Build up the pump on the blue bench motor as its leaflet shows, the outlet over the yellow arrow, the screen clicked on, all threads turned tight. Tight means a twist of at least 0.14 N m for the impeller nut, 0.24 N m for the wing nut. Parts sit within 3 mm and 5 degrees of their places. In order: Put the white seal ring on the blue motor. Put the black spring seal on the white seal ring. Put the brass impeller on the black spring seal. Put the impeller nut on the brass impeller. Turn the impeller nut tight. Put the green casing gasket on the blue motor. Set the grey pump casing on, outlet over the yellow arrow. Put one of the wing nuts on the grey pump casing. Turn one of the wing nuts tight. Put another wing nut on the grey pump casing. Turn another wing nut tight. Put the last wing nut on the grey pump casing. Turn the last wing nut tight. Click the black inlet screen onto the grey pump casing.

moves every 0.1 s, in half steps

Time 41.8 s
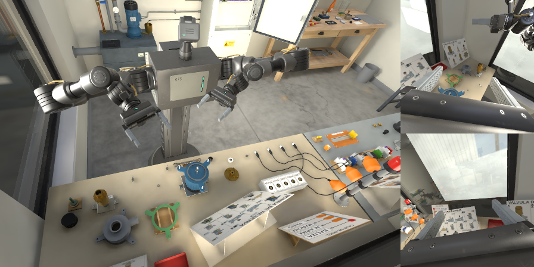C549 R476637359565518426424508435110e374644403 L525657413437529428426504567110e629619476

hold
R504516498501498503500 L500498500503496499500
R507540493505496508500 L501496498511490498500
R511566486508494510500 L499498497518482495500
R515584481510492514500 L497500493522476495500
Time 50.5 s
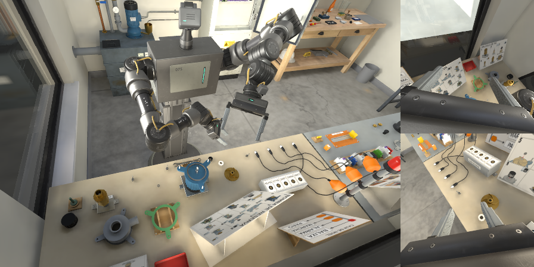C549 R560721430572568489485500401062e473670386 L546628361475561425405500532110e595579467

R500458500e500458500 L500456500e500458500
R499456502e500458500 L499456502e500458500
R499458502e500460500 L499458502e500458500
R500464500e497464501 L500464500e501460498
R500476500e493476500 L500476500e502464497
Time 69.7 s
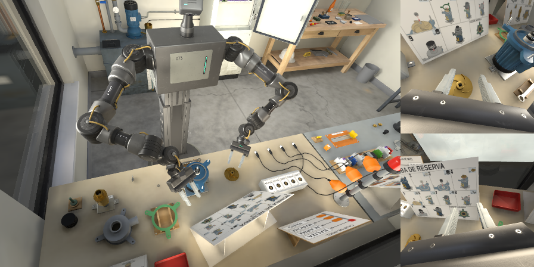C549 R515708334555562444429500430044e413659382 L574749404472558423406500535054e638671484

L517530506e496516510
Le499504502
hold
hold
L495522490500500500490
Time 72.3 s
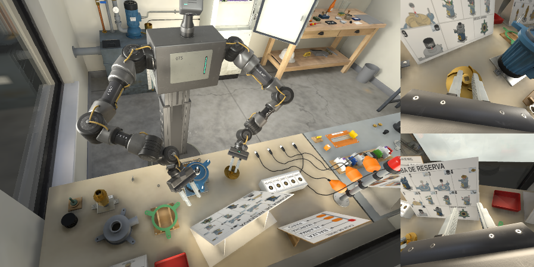C549 R515708334555562444429500430044e413659382 L571751397475557422405500530021e634674478

L452414453500490500500
L447418450498490499500
L440422453497490501500
L436426455499490502500e464466430
L429426460500490500500
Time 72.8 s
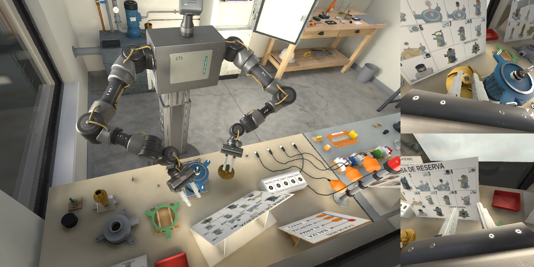C549 R515708334555562444429500430044e413659382 L557730385482557420402500522021e628666463

L425428465500492500500
L420432473500492500500
L414438486500490500500
L411446498500490500500
L415464510500490500500
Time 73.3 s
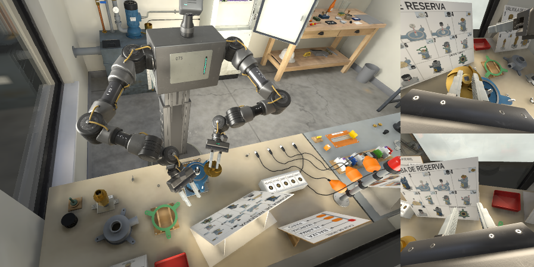C549 R515708334555562444429500430044e413659382 L536714379489557419401500514021e611661445

L419482520500490500500
L431500520500492500500e396552463
L449520513500494500500
L470526507500496500500
hold
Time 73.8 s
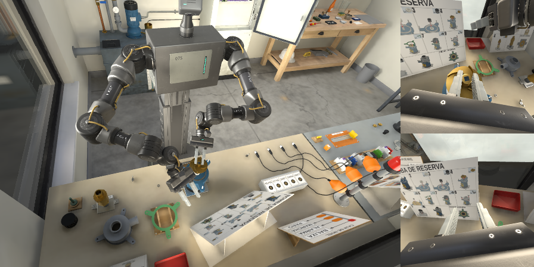C549 R515708334555562444429500430044e413659382 L520714382494557418400500507021e589671437

hold
L502500501
hold
hold
hold
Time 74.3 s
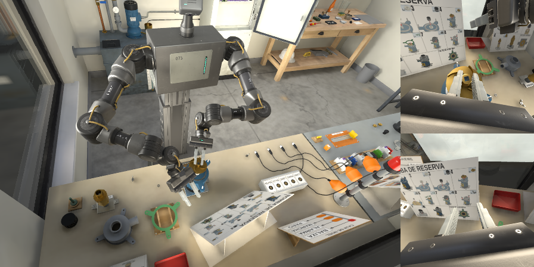C549 R515708334555562444429500430044e413659382 L520715382494557418400500507021e589671437

L501508503
L501520503499498502500
L501526503
L499528502
L499528502
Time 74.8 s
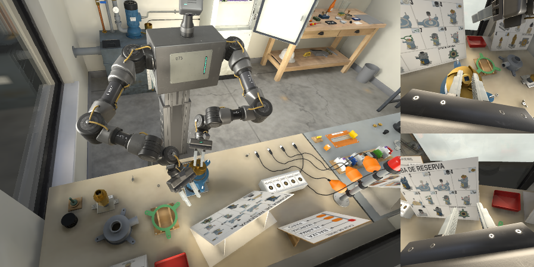C549 R515708334555562444429500430044e413659382 L520720383494556418400499506021e590667436

L499526502
L499524502
L500522500
hold
hold
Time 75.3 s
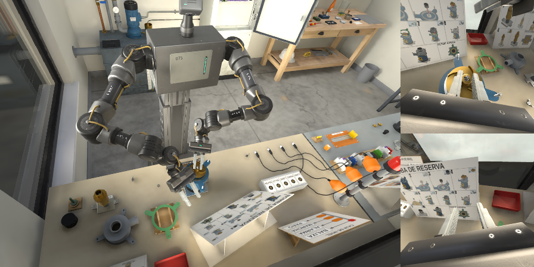C549 R515708334555562444429500430044e413659382 L520726383494556418400499507022e589662433

hold
L499502502500500500514
hold
hold
hold
hold
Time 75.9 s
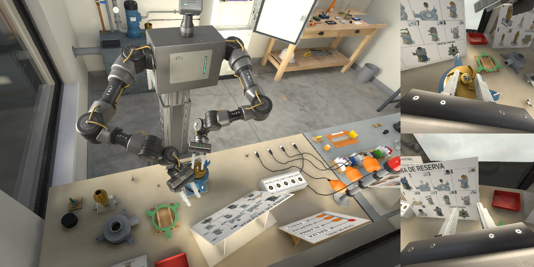C549 R515708334555562444429500430044e413659382 L519726383494556418400499507036e589662433

hold
R484514518507502504500 L500474507
R463528536514504511500 L504450509
R444536555523506517500 L518446497
R432534566525508520500 L536454477
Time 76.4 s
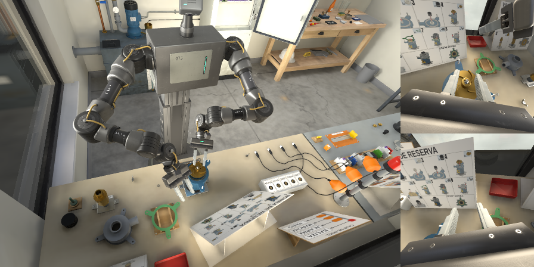C549 R507713343548572450426502432044e411658383 L522717383494557418400499507036e592670437

R424538572528510523500 L558458461501498498500
R424544572528508523500e491478499 L578464452
R427554570530508524500 L592468456503498499500
R432560566530508524500 L597468467
R438568565528508523500 L599468478502498501500
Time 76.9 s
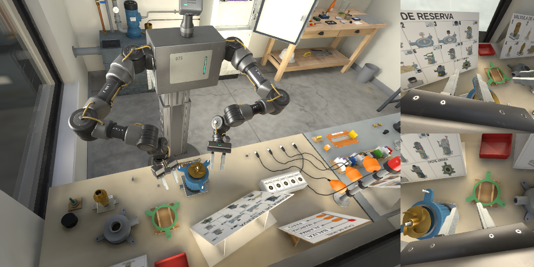C549 R488726361529590467421503439044e408655383 L543708372496558419400500505036e608657442

R440576561528508523500 L601470486
R445584557530508524500e514508497 L603474499503500499500
R449586551530508524500e522508495 L603478509503500499500
R451586547528508523500e523524501 L603482520503498499500
R457586546527508522500e524536503 L601488531
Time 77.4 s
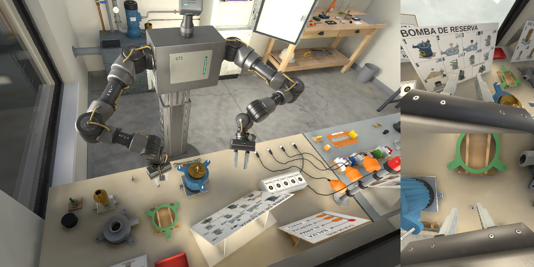C549 R475748374508599491416502445044e411660383 L570702374497560420400500504036e628649457

R465572537522508518500 L598498540503498499500
R475550524516506512500e521520501 L591514543
R487526513e513504499 L570524532502498501500
R495508504503500502500e506498499 L547530520
R500500500 L520520506
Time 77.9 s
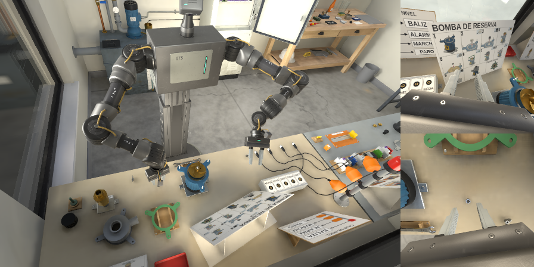C549 R470757379500600500414500448044e415664383 L588707382498561421400500503036e640650475

L506508502
hold
hold
R500522500500506500489
R498546499499510502485
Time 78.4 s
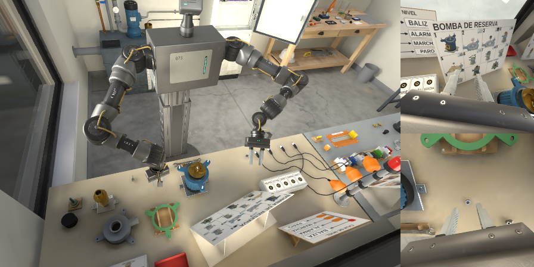C549 R470761379500600500413500450034e415665383 L589707382498561421400500503036e641651476

R498552499499508502500
R498542499498506499500
R498532499
R497522501
hold
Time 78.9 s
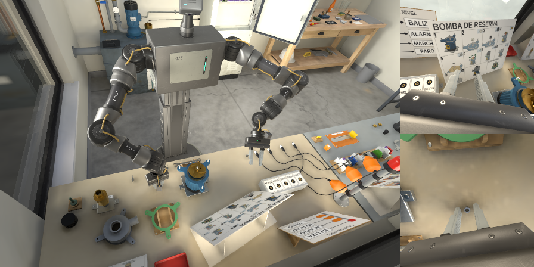C549 R470770379500600500411500454029e417671385 L588707382498561421400500503036e641651476

hold
hold
R500500500500500500471
hold
hold
L500500500
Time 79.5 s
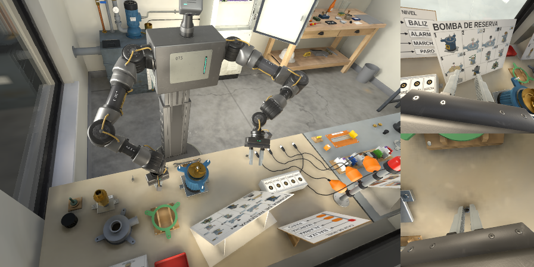C549 R470770379500600500411500453013e417672386 L588707382498561421400500503036e641651476

hold
hold
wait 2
R507472497
R513442494
R529416488500498500500e519448477
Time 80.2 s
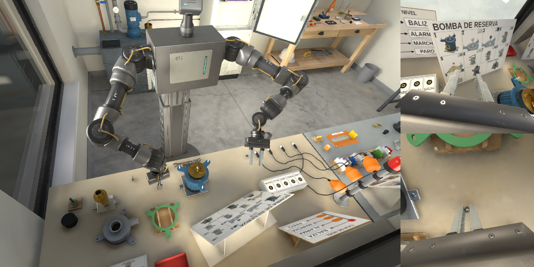C549 R471764378500600499411500453012e417669384 L588707382498561421400500503036e641651476

R545406481500496500500e541426469
R560404476502494501500e562408466
R567410476e570406471
R572416479500496500500e572414479
R577416483500496500500e577420487
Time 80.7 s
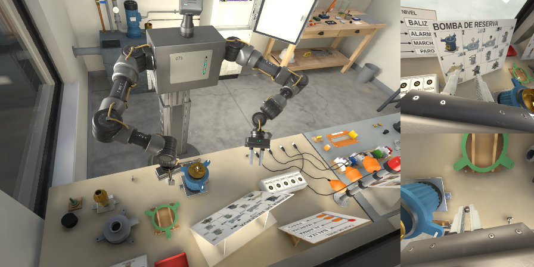C549 R486741373501600500413500450012e431647377 L589708382498561421400500503036e641651476

R579420491500496500500e580424494
R581422499500496500500e582416502
R584424513500496500500e580424508
R584428527500496500500e580428515
R579446550500496500500e574446518
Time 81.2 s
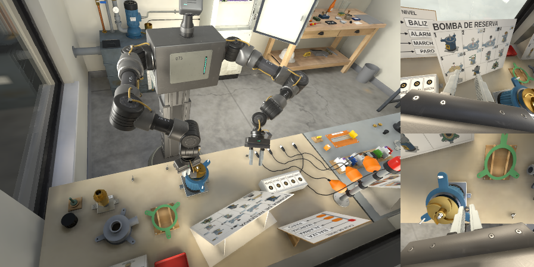C549 R508721374500600500415500447012e452627378 L589708382498561421400500503036e641651476

R572466562500496500500
R553500555500496500500
R534522533
R515524514
R503510502
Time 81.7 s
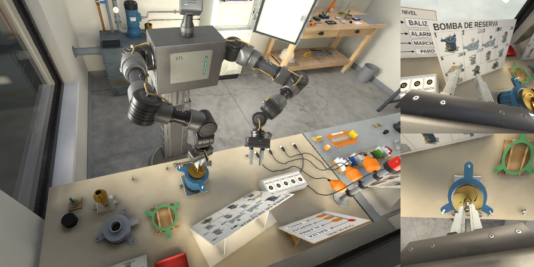C549 R520720385500600499416500445012e464626381 L589707382498561421400500503036e641651476

hold
R500500500
hold
hold
R498506499
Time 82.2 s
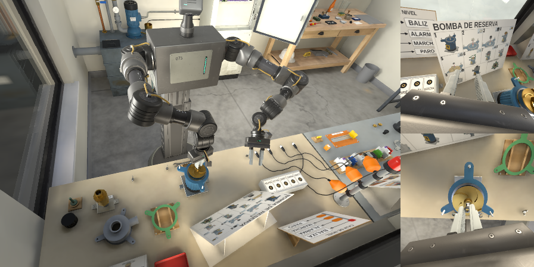C549 R520720385500600499416500445012e465626381 L589707382498561421400500503036e641651476

R498510499500494500500
R498510499500464500500
R500506500500432500500
R502502501500416500500
R502502501500414500500
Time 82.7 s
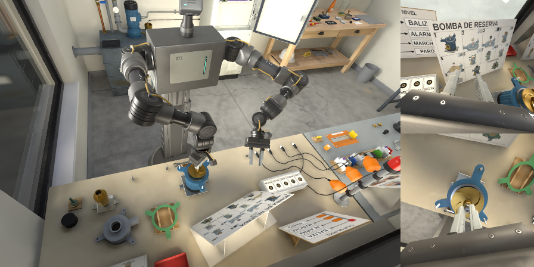C549 R520722384500600500445500417012e465626382 L588707382498561421400500503036e641651476

R501502503500414500500
R499502502500414500500e510476506
R499502502500412500500
R499500502500412500500
R500500500500414500500
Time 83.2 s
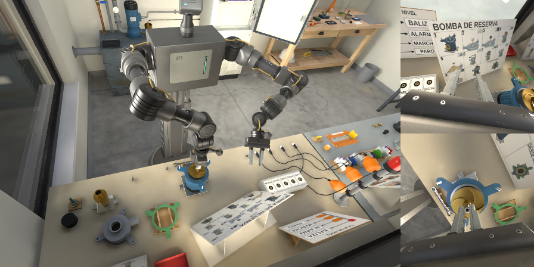C549 R520723385500600500520500402012e468620383 L589707382498561421400500503036e641651476

R499500497500412500500
R499500497500412500500
R500500500500412500500
R502500501500414500500
R502500501500414500500e503496502
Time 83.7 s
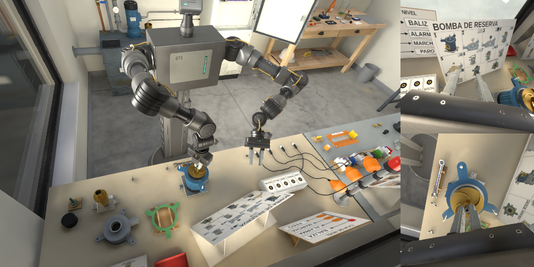C549 R520723385500600500584500446012e470616385 L588707382498561421400500503036e641651476

R500500500500414500500
R500500500500420500500
R500500500500448500500
hold
R500500500500496500500
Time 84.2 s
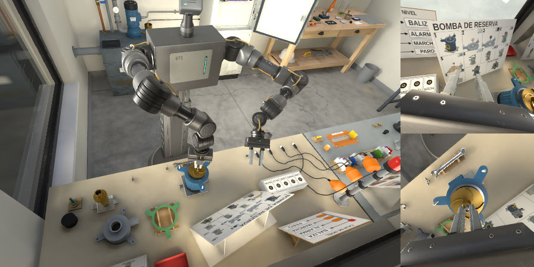C549 R520723385500600500600500497012e471614386 L589707382498561421400500503036e641651476

hold
hold
R500504500
R500508500500508500500
R502508501500546500500
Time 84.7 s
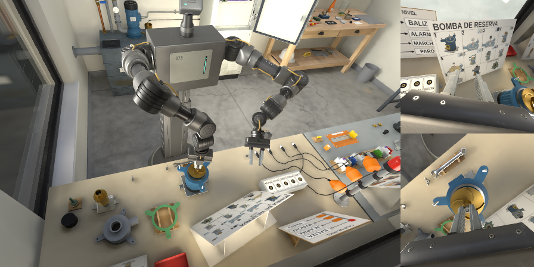C549 R520724385500600500600500496012e471615385 L588707382498561421400500503036e641651476

R503502499500586500500
R503502499500610500500
R503502499500614500500
R503502499500614500500
R503502499500614500500
